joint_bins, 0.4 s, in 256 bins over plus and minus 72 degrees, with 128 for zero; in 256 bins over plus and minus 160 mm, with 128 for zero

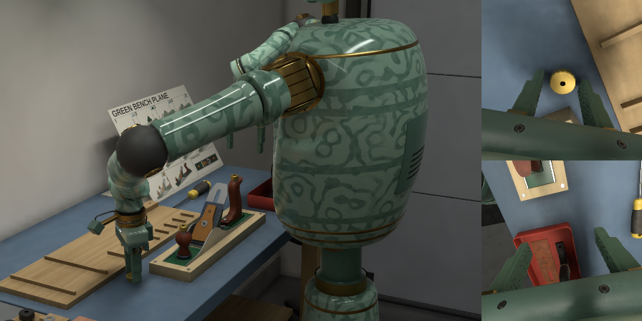R joints 102 47 -111 131 109 -88 20, 374 -177 1073, 1 1 -100, 100 0 1, 80. L joints 70 60 -103 106 86 -71 124, 412 309 900, 0 -1 -100, 77 -64 1, 44. Torso joints 457. Base. Camera -453 1501 1616, 43 -85 -30, -89 -45 0

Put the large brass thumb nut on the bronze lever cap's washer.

128 128 128 128 128 128 128 185 128 128 128 128 128 128 128 9 128 128 128 128
